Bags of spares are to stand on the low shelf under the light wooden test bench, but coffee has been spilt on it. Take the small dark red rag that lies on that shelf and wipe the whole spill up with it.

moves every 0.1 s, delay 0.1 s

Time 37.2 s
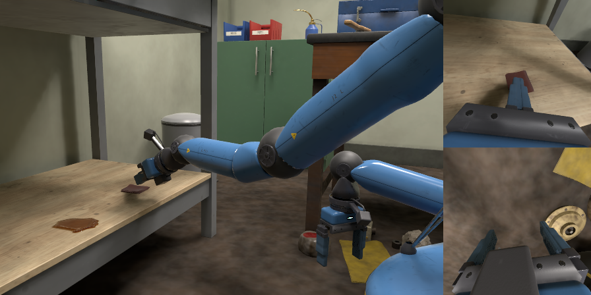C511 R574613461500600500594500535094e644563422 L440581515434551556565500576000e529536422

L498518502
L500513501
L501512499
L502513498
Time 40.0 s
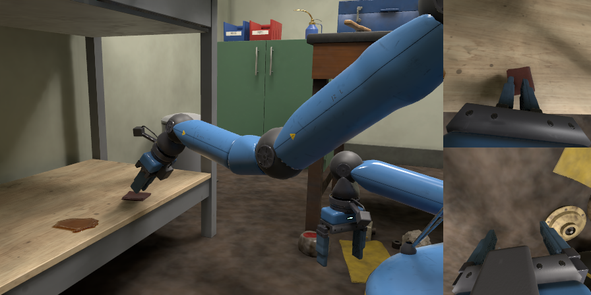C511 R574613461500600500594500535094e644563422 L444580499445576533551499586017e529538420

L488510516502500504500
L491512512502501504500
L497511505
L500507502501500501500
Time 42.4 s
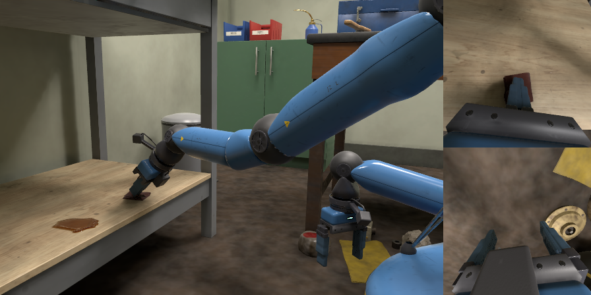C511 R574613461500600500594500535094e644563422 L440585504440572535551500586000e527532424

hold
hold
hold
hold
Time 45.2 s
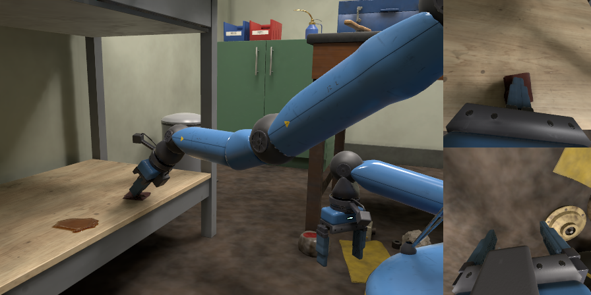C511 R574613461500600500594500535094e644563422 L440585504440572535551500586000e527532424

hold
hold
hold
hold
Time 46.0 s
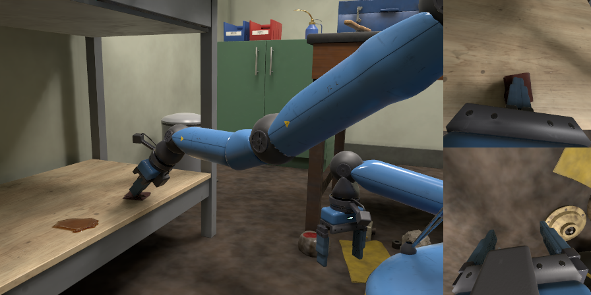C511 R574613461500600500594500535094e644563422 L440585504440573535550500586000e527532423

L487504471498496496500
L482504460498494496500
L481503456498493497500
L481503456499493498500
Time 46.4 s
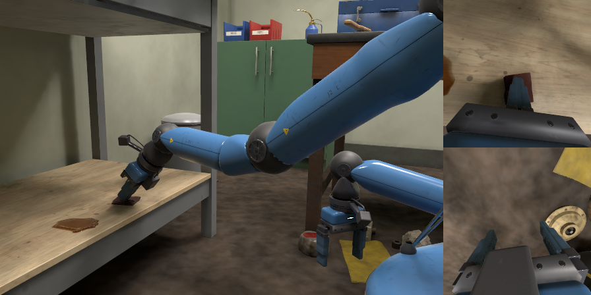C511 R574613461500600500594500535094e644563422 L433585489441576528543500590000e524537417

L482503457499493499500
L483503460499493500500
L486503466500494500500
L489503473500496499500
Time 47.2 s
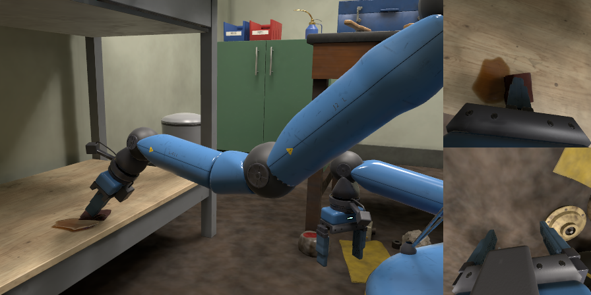C511 R574613461500600500594500535094e644563422 L422585465438576520531500595000e523543406

L497503485500498499500
L497503485499498500500
L497503486499498500500
L497503487500498499500
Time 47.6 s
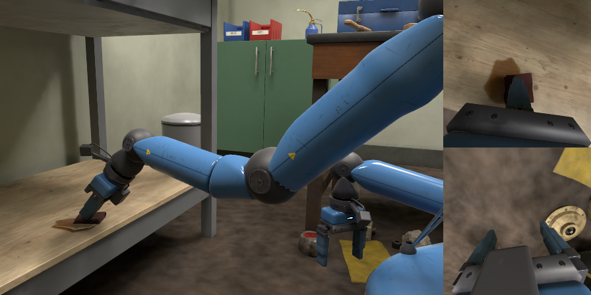C511 R574613461500600500594500535094e644563422 L421585459438576518528500596000e523545403

L497503488500498499500
L496503488499498500500
L494503490499498500500
L493503492
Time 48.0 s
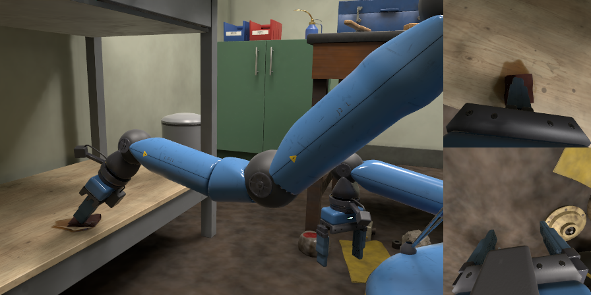C511 R574613461500600500594500535094e644563422 L418585455437576517525500597000e522545402

L492502493500498499500
L491502494
L490503498499499500500
L491502501
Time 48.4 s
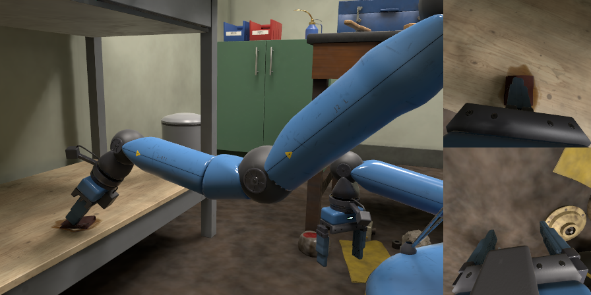C511 R574613461500600500594500535094e644563422 L414585453437576515523500597000e519542402

L493502504
L493502506
L497502509500501500500
L500502510
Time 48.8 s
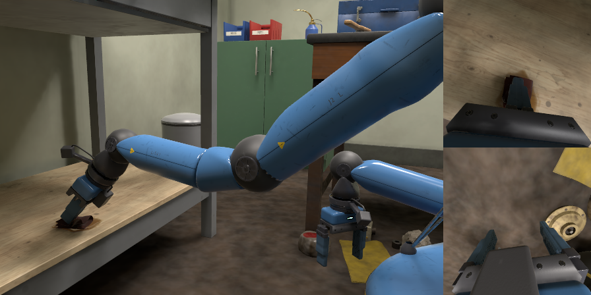C511 R574613461500600500594500535094e644563422 L412585456437576515524500597000e516538404

L502502510500502500500
L504502509
L507499506501501499500
L508497503501501499500
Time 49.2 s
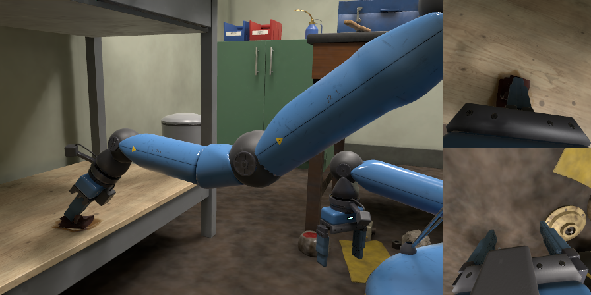C511 R574614461500600500594500535094e644563422 L414585459438576517526500597000e517538406

L506495500500501500500
L503495498
L501497498
hold
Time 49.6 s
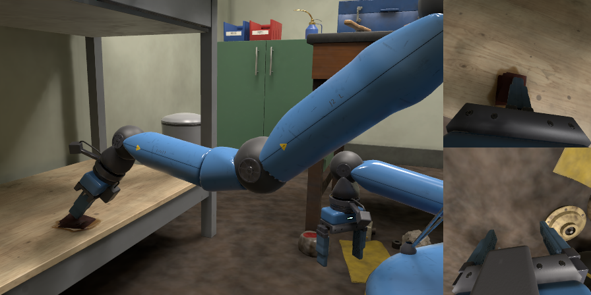C511 R574613461500600500594500535094e644563422 L415583459438576517526500596000e519540405

hold
L500499500500500500522
hold
hold
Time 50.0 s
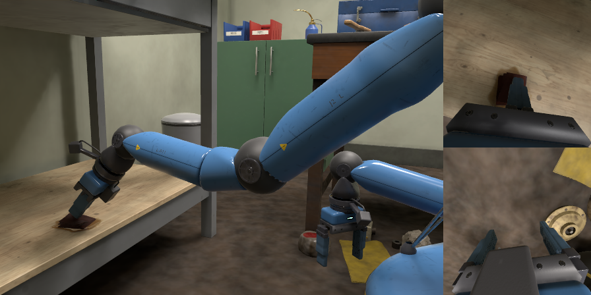C511 R574613461500600500594500535094e644563422 L415583459438576517526500596002e519540405

L500500500
hold
hold
hold
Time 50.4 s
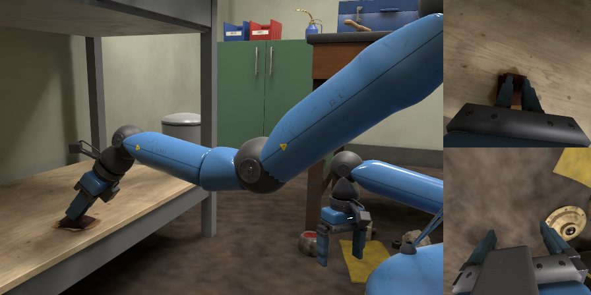C511 R574613461500600500594500535094e644563422 L415583459438576517526500596022e519540405

L500502497500499500500
L501504494
L501506495
L500507498
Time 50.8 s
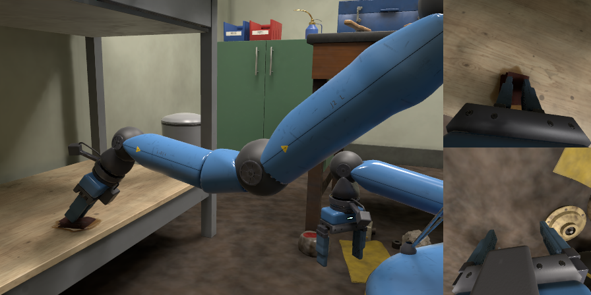C511 R574613461500600500594500535094e644563422 L415585457438576517525500597022e519541404

L500505500
hold
L501505500500500499490
L501505500500500499490
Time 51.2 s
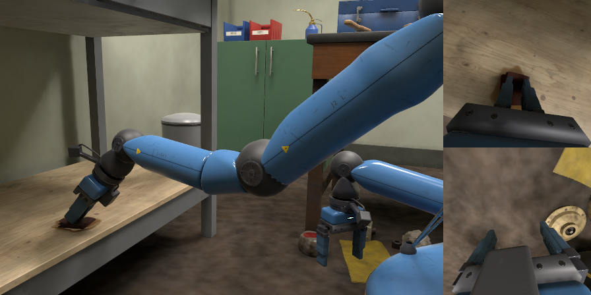C511 R574613461500600500594500535094e644563422 L415585457437576517525500597022e519541404

L500505500500500499490
L500505500499500500491
L501505499499500500494
L501505499500500499494
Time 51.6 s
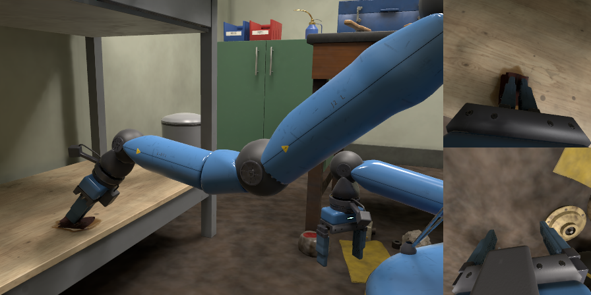C511 R574613461500600500594500535094e644563422 L415585457437576517525500597012e519541404

L501505499500500499494
hold
L501505499499500499495
hold
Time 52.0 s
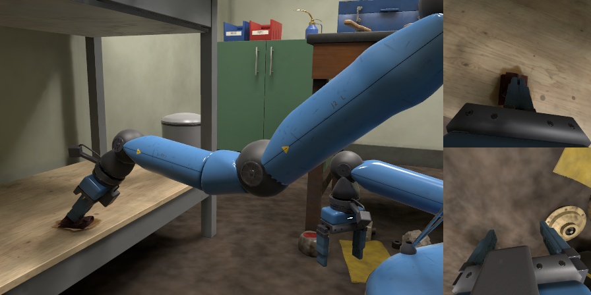C511 R574613461500600500594500535094e644563423 L415585458437576517526500597002e519541404

L500504499
L501499497
L501495496
L500495497
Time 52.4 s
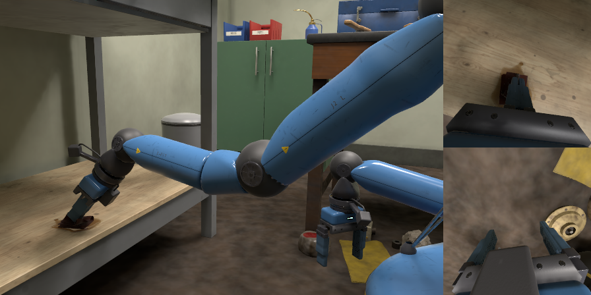C511 R574614461500600500594500535094e644563422 L416584457438577516525500597002e519542403

L500497499
L500499500
hold
hold
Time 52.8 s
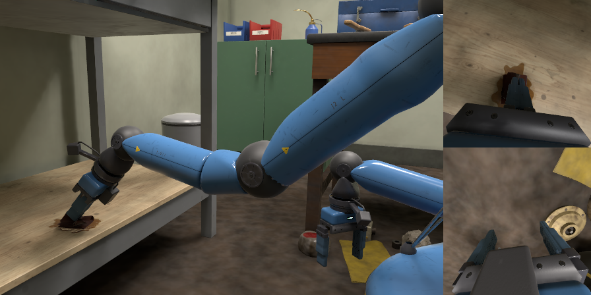C511 R574613461500600500594500535094e644563422 L416584456438577516525500597002e519542403

hold
L501503500
L503506499
L505505497
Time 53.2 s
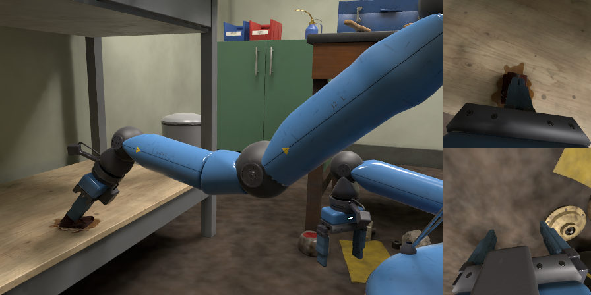C511 R574613461500600500594500535094e644563422 L416585456438577516525500597002e520542403

L507501497
L508501498
L508501501
L506501504500501500500
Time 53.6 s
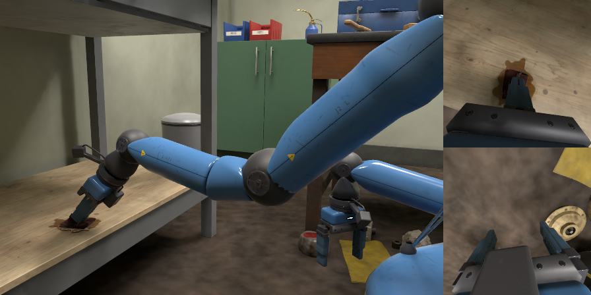C511 R574613461500600500594500535094e644563422 L419585455438576516525500597002e522545402

L504501507
L501501508
L498501508500501499500
L496500508
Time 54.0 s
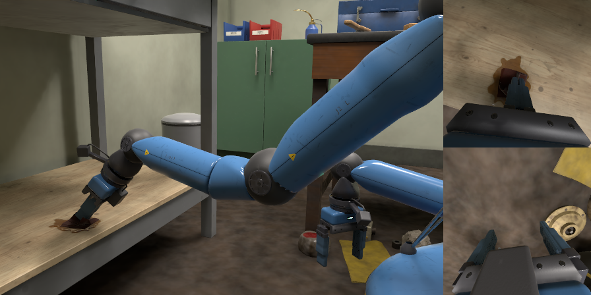C511 R574613461500600500594500535094e644563422 L420585458438577517527500596002e522544404

L494500507501501500500
L492500504
L491500501
L493497496500499500500
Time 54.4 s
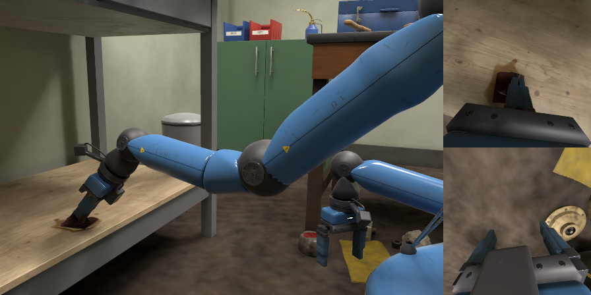C511 R574613461500600500594500535094e644563422 L417585461438577518528500596002e519541405

L495495490500498500500
L497496486500498500500
L499498484500498500500
L500500484500498500500
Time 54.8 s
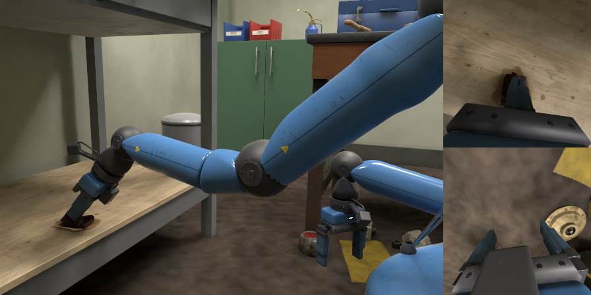C511 R574613461500600500594500535094e644563422 L415584455438577516525500597002e519542403

L500500484500497500500
L501499484
L502500484500498500500
L502500484500498500500
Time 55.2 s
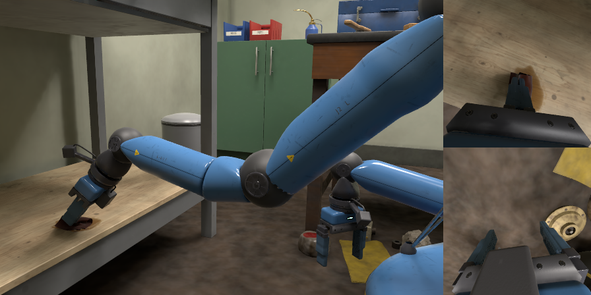C511 R574613461500600500594500535094e644563422 L416584448437577514521500598002e521546399

L502500484500498500500
L501502488500498500500
L501504493
L501503497
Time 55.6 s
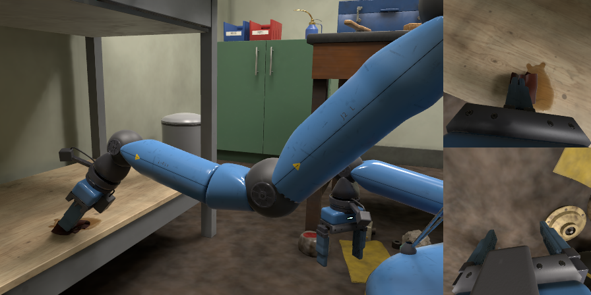C511 R574613461500600500594500535094e644563422 L416585443437577512519500598002e523548397

hold
hold
L499500497500499500500
L499501492500498500500
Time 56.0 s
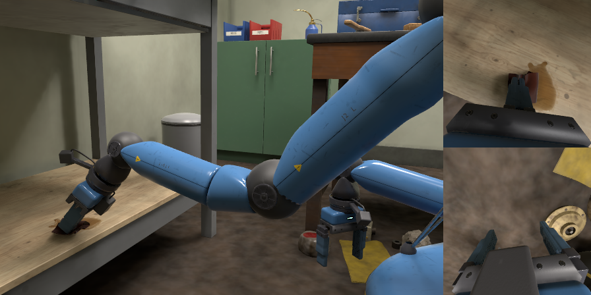C511 R574614461500600500594500535094e644563422 L416585442437577512518500598002e523548396

L498501485500498500500
L496501481500497500500
L495501479500496500500
L496500480500496500500
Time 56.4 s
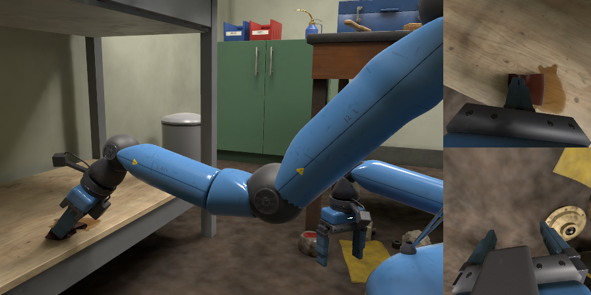C511 R574613461500600500594500535094e644563422 L414585433436577509513500599002e523549393

L496500484
L497499490500498500500
L498499495
hold
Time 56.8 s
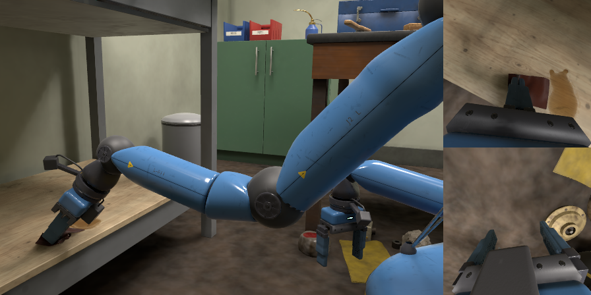C511 R574614461500600500594500535094e644563422 L413585429436577507511499599002e523550392

hold
hold
L498500501
L496501503
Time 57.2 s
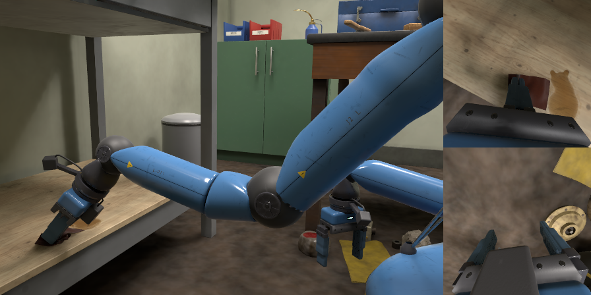C511 R574613461500600500594500535094e644563422 L413585430436577507511500599002e522550392

L493500507500501500500
L490500509
L489500510500501500500
L490500511
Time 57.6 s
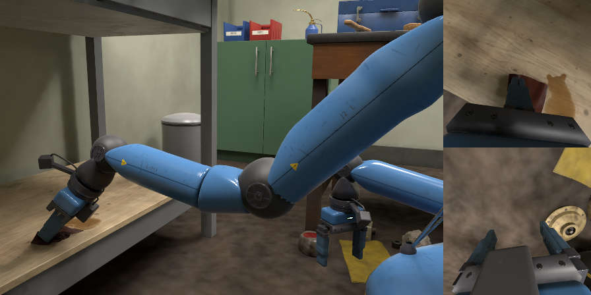C511 R574613461500600500594500535094e644563422 L409585433436577508512500599002e518545394

L491500512500501500500
L493500512500502500500
L494500512
L495500512
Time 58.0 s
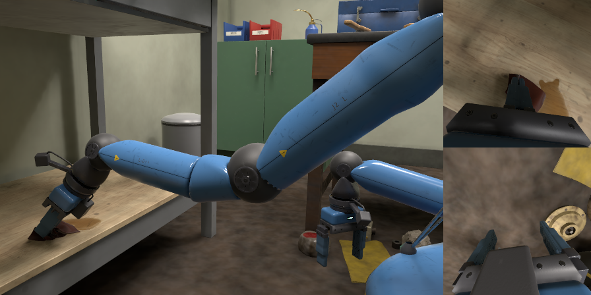C511 R574613461500600500594500535094e644563422 L406586438436577509514500599002e514540397

L495500511500501500500
L496500510500502500500
L499500510
L501500510501501500500
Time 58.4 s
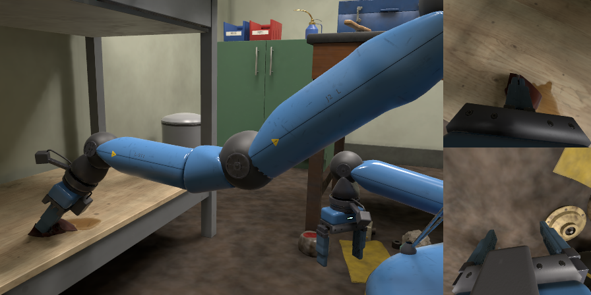C511 R574613461500600500594500535094e644563422 L404585443437577510516500599002e512536400

L502500509501502500500
L503500509500502500500
L504500509
L506500508500501500500
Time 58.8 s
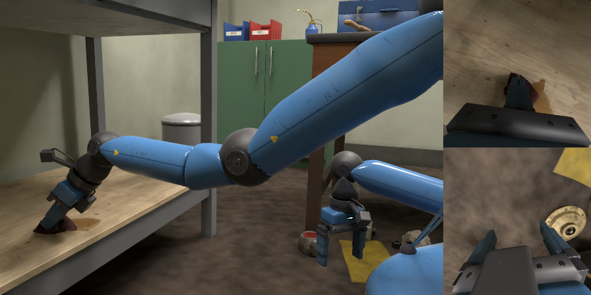C511 R574613461500600500594500535094e644563422 L406585448437577512518500598002e513536402

L507500506
L509500504500501500500
L510500503500502500500
L510500502
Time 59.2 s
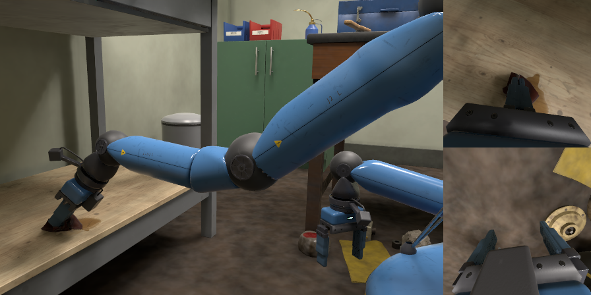C511 R574613461500600500594500535094e644563422 L409585449437576513520500598002e516539402

L509500502
L509500502500501500500
L510500501
L510500499
